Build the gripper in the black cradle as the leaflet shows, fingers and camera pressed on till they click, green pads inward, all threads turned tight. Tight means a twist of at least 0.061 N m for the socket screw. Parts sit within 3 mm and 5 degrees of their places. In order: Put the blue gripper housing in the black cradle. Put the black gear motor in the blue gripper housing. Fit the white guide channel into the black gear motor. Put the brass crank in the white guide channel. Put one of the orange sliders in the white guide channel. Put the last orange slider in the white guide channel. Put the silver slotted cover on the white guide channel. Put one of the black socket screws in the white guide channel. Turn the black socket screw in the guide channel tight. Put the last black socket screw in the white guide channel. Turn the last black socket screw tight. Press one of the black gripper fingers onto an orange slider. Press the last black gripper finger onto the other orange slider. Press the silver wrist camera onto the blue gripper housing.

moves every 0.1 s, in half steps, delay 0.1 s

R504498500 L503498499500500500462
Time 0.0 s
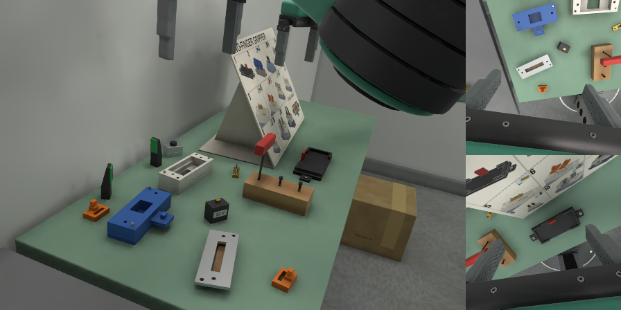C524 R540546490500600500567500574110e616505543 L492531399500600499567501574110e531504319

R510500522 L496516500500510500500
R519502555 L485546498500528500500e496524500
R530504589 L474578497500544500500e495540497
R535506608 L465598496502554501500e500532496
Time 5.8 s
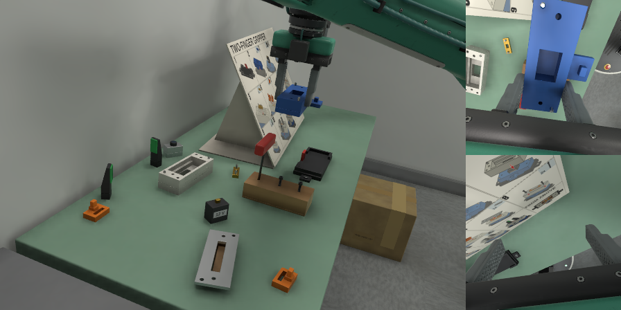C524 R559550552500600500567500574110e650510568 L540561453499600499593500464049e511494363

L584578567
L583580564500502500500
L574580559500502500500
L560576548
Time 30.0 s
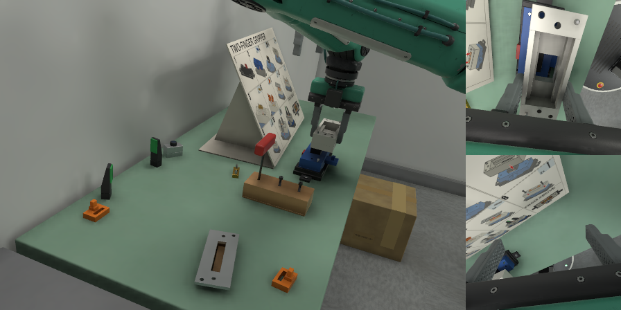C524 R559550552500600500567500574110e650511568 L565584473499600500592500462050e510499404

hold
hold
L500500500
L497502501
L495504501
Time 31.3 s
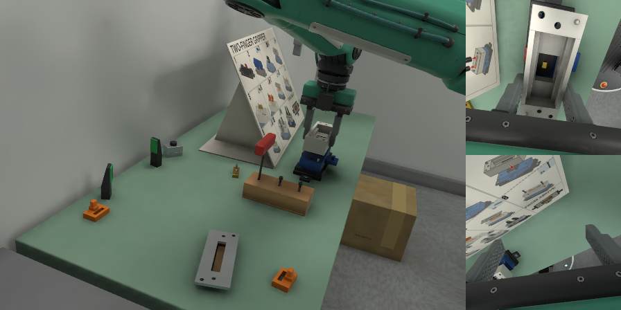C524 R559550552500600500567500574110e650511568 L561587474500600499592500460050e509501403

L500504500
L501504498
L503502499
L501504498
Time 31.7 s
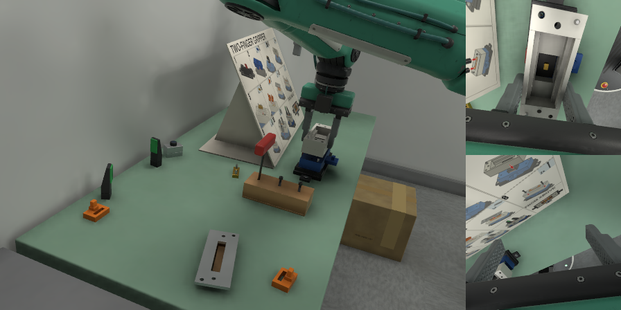C524 R559550552500600500567500574110e650511568 L560589474500600499592500460050e509502404

L501508498
L501510498
L503508499
L503508499
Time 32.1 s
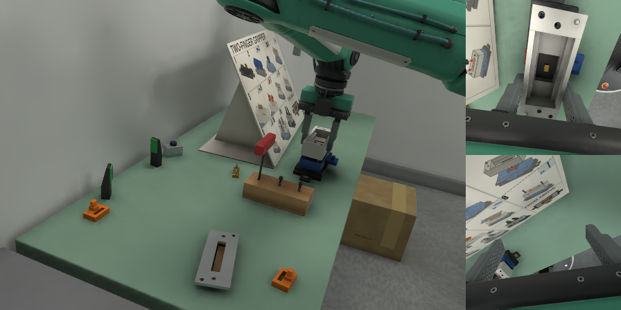C524 R559550552500600500567500574110e650511568 L560590474500600499592500460050e509503404

L501508498
L501504498
L501502498
L501502498
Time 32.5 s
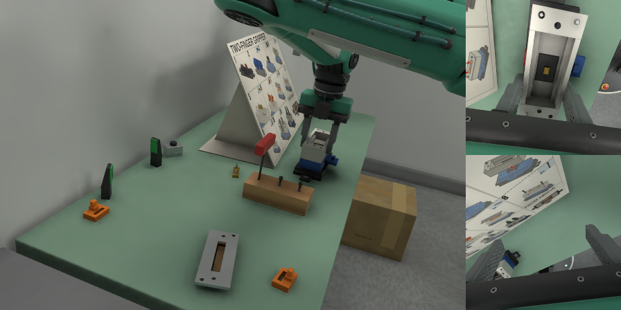C524 R559550552500600500567500574110e650511568 L561592474500600500592500460050e509504404

hold
hold
L501498498500500500500
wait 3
L501498498500500500512
hold
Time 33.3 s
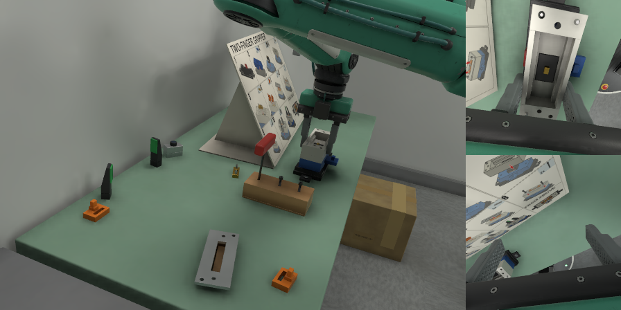C524 R559550552500600500567500574110e650511568 L561592474500600500592500460050e509504404

hold
hold
L502494501
L503476499499500502500
L503452499499504502500
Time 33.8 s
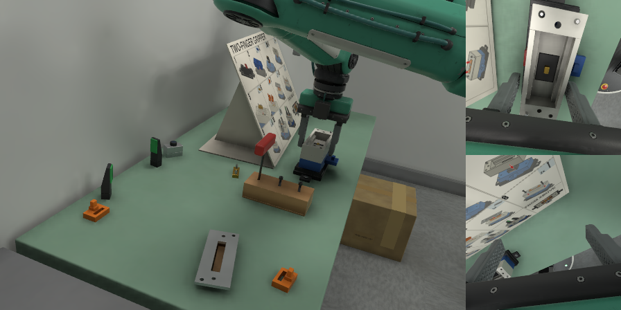C524 R559550552500600500567500574110e650511568 L560592474500600500592500460062e509504404

L503422499500514500500
L500398496500526500500e509448477
L495380485500534500500e508442458
L483384469500540500500e504454438
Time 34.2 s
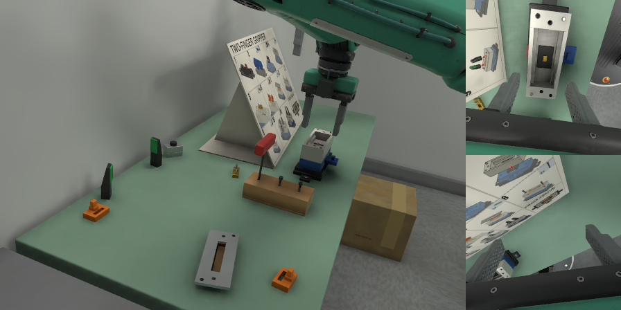C524 R559550552500600500567500574110e650511568 L560577474500600500588500452062e510496400

L458412441500542500500e498480404
L433444420500542500500e494506379
L413474411500542500500e497528369
L400492426498542499500e499540382
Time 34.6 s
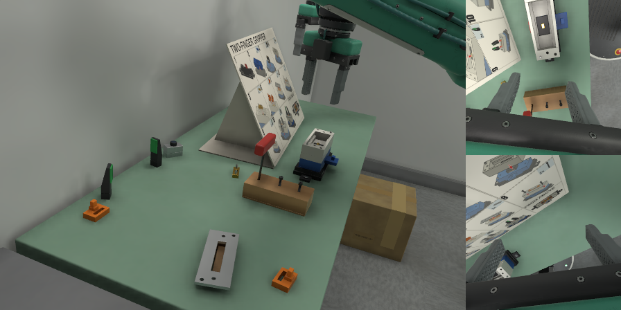C524 R560550552500600500567500574110e650511568 L552558463499600500570501428062e510490381

L387500460498542499500e502536420
L380508496500542500500e499530465
L385532519499542502500e493528500
L404564526499542502500e489530519
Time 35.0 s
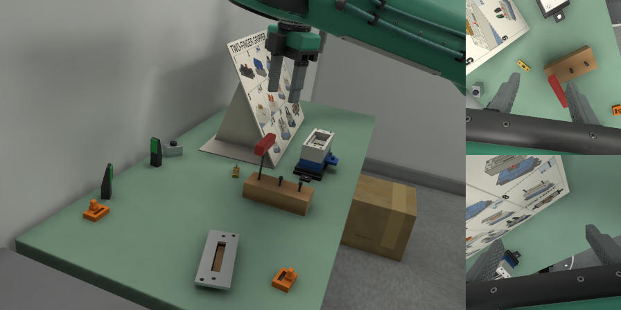C524 R559550552500600500567500574110e650511568 L529558454501600501545500410062e510497363

L441598519499540502500
L469618510501540503500
L489624503501540503500
L497614501501536503500e491542523
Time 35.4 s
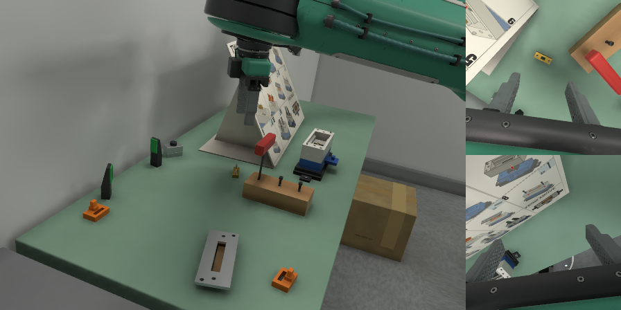C524 R559550552500600500567500574110e650511568 L515576458501600500516500401062e508506366

L502592501501528503500
L503564499499520502500
L503532499500510500500
hold
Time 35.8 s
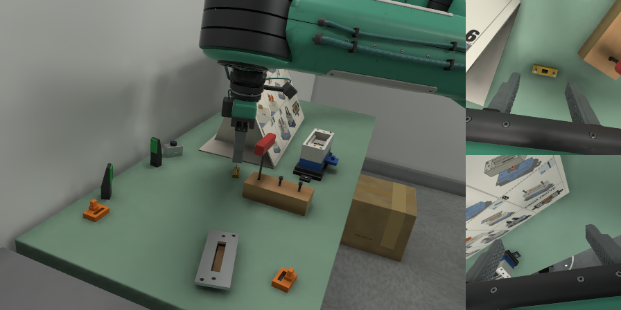C524 R559550552500600500567500574110e650511568 L515595458500600500495500400062e507513369

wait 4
L503498499
hold
hold
L504518498
L506538497499502502500
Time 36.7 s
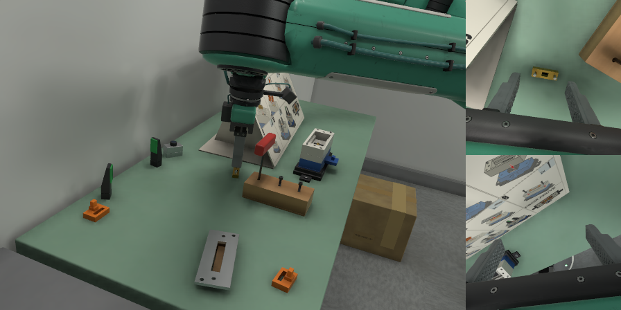C524 R559550552500600500567500574110e650511568 L515597458500600500493500400062e507514369

L506542497
L503530499
L504516498
hold
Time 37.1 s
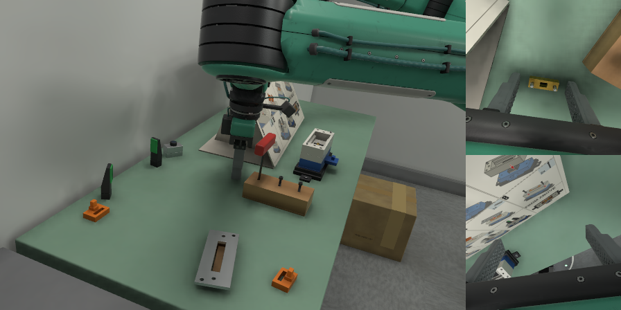C524 R559550552500600500567500574110e650511568 L515604458500600500493500400062e506517371

L503498499
hold
L502498501500500500460
L502498501500500500460
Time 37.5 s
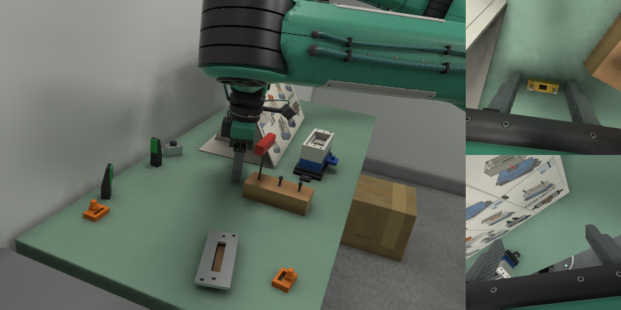C524 R559550552500600500567500574110e650511568 L515605458500600500493500400062e506517371

L503498499500500500460
L503498499500500500461
L503494499
L503476499
L505450499502502501500e502476497
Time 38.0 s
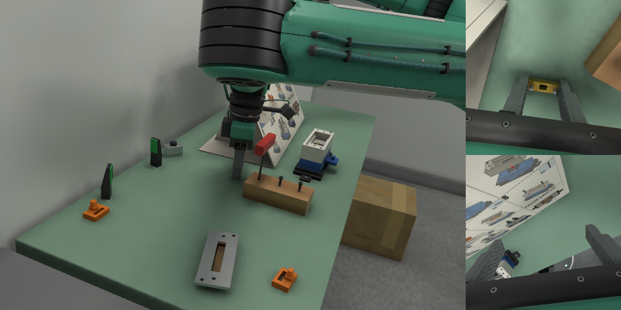C524 R559550552500600500567500574110e650511568 L516605458500600500493500400039e506517371

L511418497502506501500e504462489
L520394493500508500500e506458485
L526384492498510499500e507458483
L530378492498510499500e508454486
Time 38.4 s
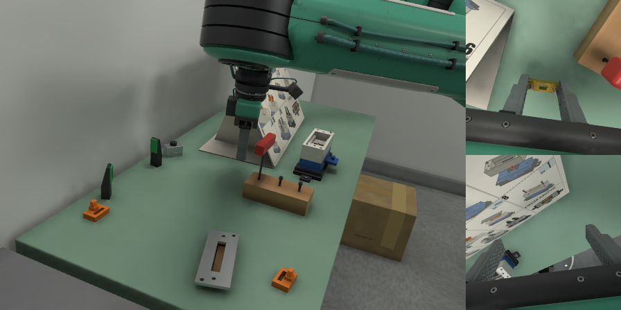C524 R559550552500600500567500574110e650511568 L517590457499600501489501401039e507511367

L537380496498510499500e507458492
L547384502500510500500e507456504
L569402521500512500500e503456534
L588428539498512499500e501454563
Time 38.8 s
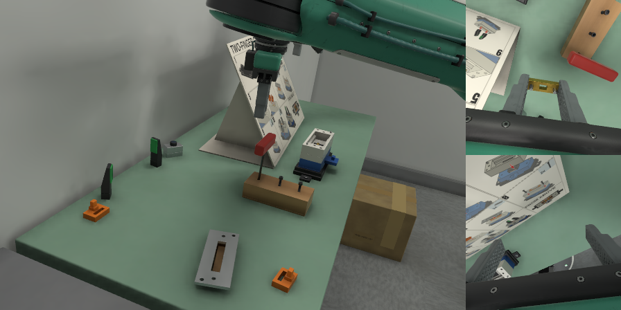C524 R559550552500600500567500574110e650511568 L524566456499600501482500402039e509501365

L601458556498510499500e498462587
L605484563500510500500e500472599
L607500566501510498500e505480611
L603514562501510498500e509488612
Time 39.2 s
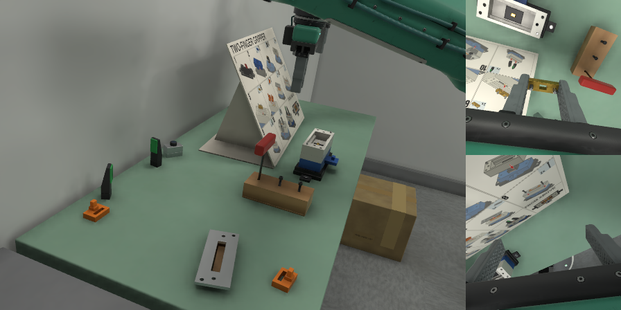C524 R559550552500600500567500574110e650511568 L544556467499600500474500403039e509493381

L587544553500510500500e507508601
L567576541500510500500e505528588
L535598523501510498500e500546560
L510602506503510499500
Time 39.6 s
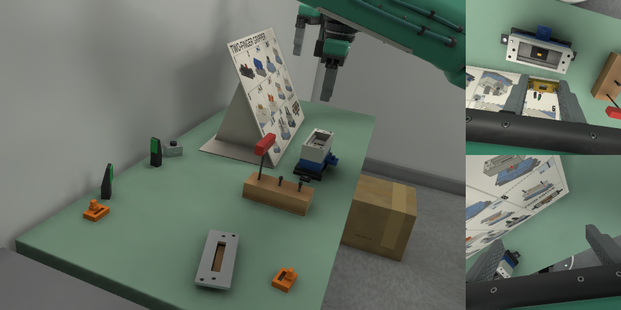C524 R559550552500600500567500574110e650511568 L562564478499600499467499406039e511493402

L499586497502508501500
L499562497
L501534498500502500500
hold
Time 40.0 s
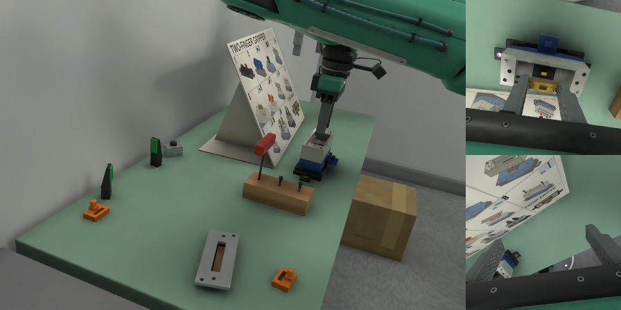C524 R559550552500600500567500574110e650511568 L563582479500600500462500408039e510503407

hold
hold
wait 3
L499498497
hold
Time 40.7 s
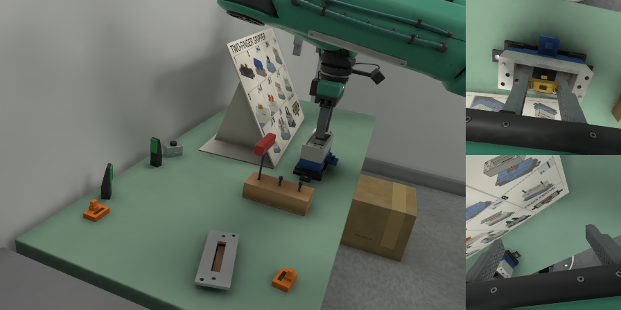C524 R559550552500600500567500574110e650511568 L563584479500600500461500408039e510504407

hold
hold
L503502499
L501506498
L501510498
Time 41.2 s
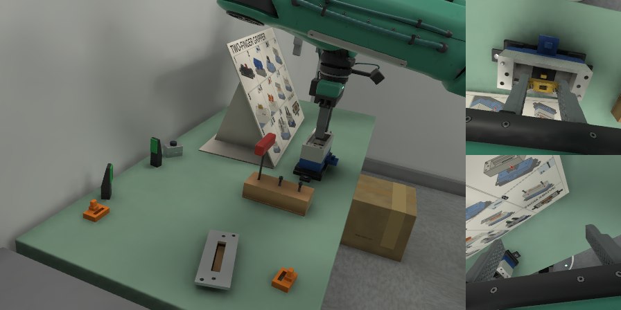C524 R559550552500600500567500574110e650511568 L563584479500600500461500408039e509504407

L501510498500498500500
L501510498
L501510498
L501510498
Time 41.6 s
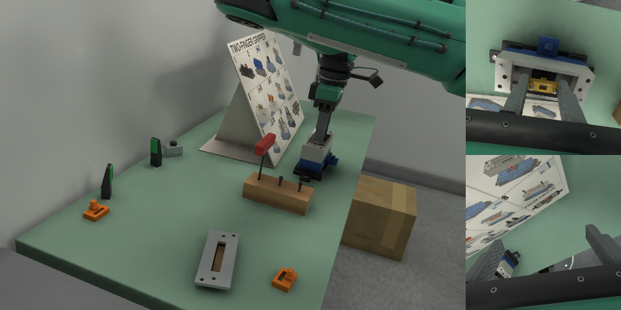C524 R559550552500600500567500574110e650511568 L563587479500600500462500407039e509505407

L501508498
L503508499
L503506499
L501504498
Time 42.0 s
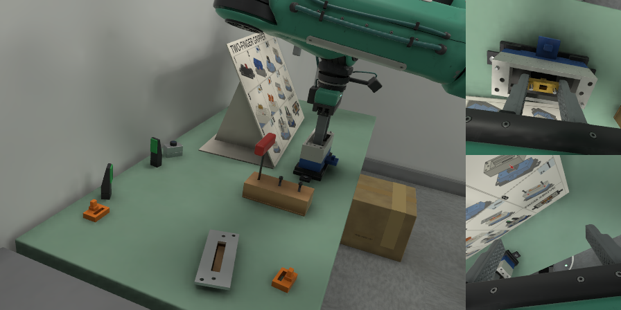C524 R559550552500600500567500574110e650511568 L563589479500600500462500407039e509507408

L501504498
L501506498
L503508499
L501508498e501502505
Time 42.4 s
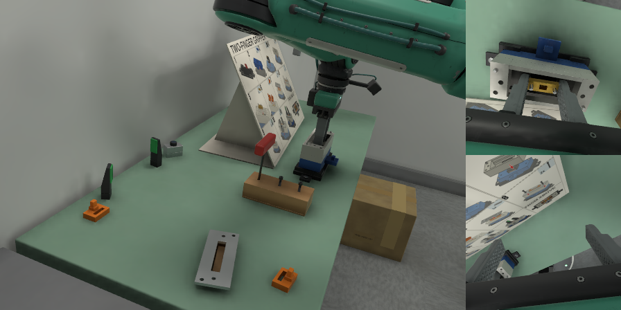C524 R559550552500600500567500574110e650511568 L563590479500600500462500407039e509508408

L501506498e501500503
L501502498
hold
hold
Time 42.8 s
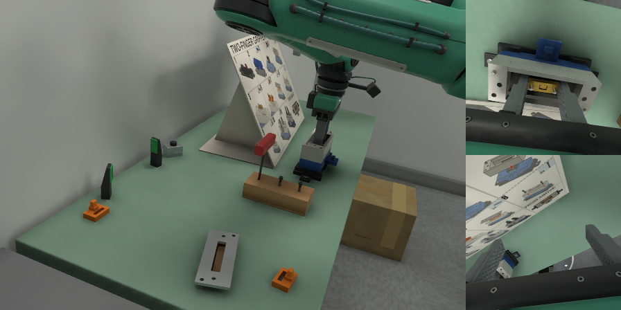C524 R559550552500600500567500574110e650511568 L563591479500600500462500407039e509507408

hold
L501502498500500500510
L501502498500500500509
hold
hold
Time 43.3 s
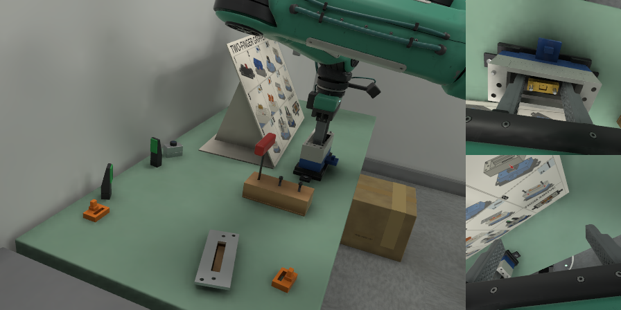C524 R559550552500600500567500574110e650511568 L563592479500600500462500407048e509508408

L501488498
L503468499
L500442488500492500500
L494422466500480500500
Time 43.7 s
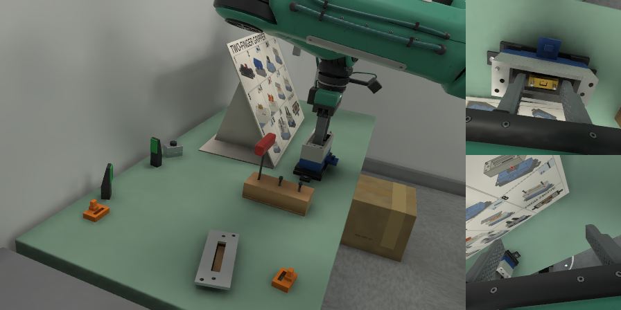C524 R559550552500600500567500574110e650511568 L563588479500600500463500407048e509506408

L486414441500470500500e495452425
L479418416500466500500e495456400
L468432399500462500500e498470376
L460448389500460500500
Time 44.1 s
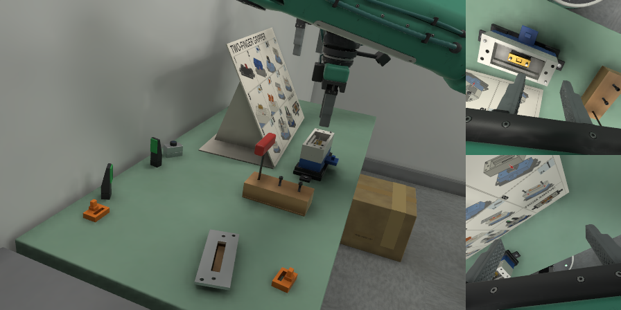C524 R559550552500600500567500574110e650511568 L559571465500600500484500401048e508497393

L451468389498460499500
L442484388498460499500
L435496389498462499500e529536346
L430500390500462500500e542542347
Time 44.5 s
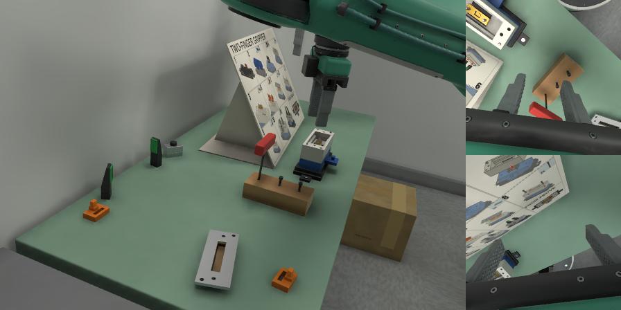C524 R559550552500600500567500574110e650511568 L548565443500600500512500401048e510499362

L431500391500462500500
L437500390497460501500
L441500385497460501500
L451502384497462501500
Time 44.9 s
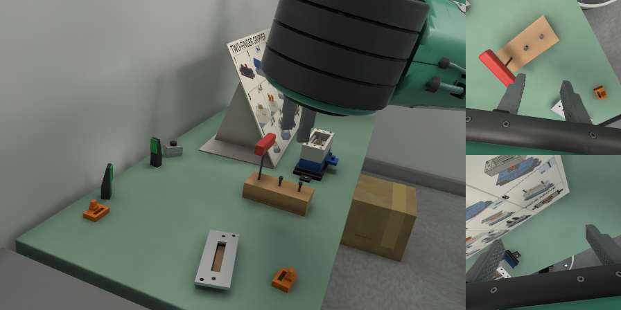C524 R559550552500600500567500574110e650511568 L534565420500600501539500408048e522509330

L464514378498460499500
L481534381499460502500
L498556388499460502500e610572418
L513576401497460501500e608564429
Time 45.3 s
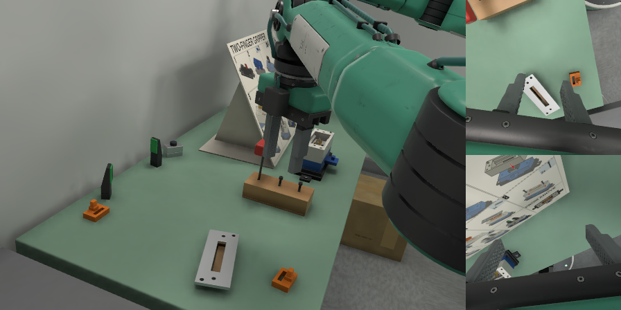C524 R559550552500600500567500574110e650511568 L527570395500600501564501423048e542524307

L522586414498462499500e606550444
L527586421497464501500e604536452
L525572436499470502500e590522464
L523560448497476501500e571518474
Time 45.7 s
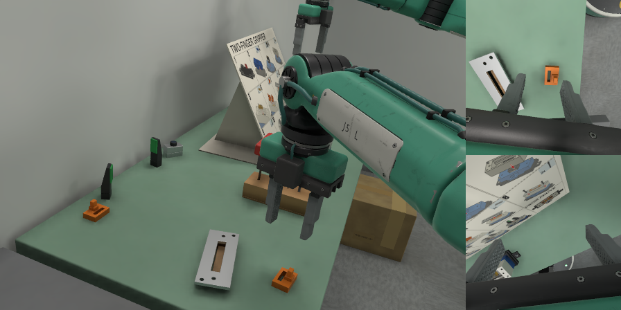C524 R559550552500600500567500574110e650511568 L532587378500600500582500443048e566536293

L514536469498484499500e541510485
L508516486e515502495
hold
hold
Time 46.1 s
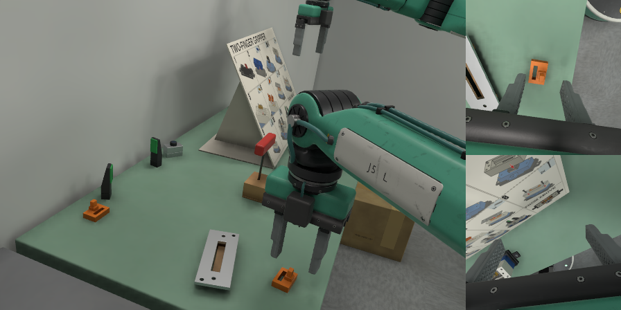C524 R559550552500600500567500574110e650511568 L534594372500600500587500451048e576538290

hold
hold
hold
L502498501
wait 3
